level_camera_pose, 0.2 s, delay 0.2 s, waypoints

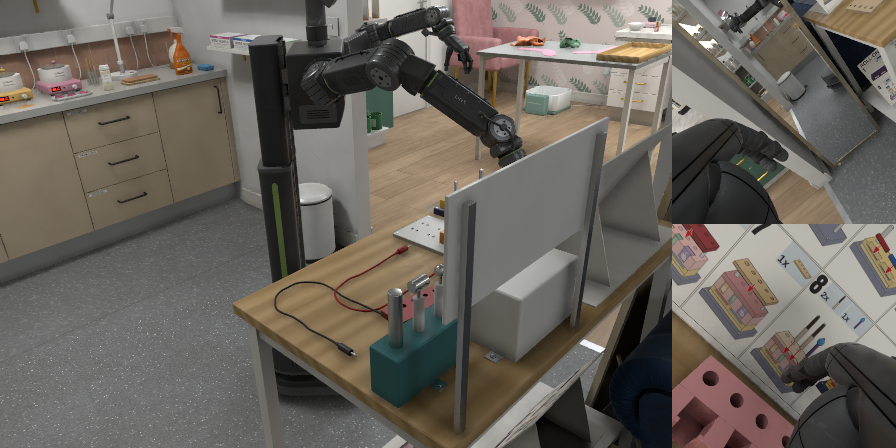R 424 575 1218, 0 100 0, 70 0 -72, 81, tips 12 -9 104, 20 87 105, 5 87 105, -8 34 56, -18 33 50. L 403 405 2060, 0 100 0, -70 0 72, 77, tips 13 5 105, 20 -84 106, 5 -84 106, -8 -34 55, -18 -33 50. Base. Camera 1495, -3 43 90, 100 6 0
R606644554500600500570500428081t500500500i500500500m500500500r500500500l500500500 L601601765500600500430500572077t500500500i500500500m500500500r500500500l500500500 B500500500

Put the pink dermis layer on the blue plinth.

R606644554500600500569500428081t500501500 L601601765500600500430500572078t500501500
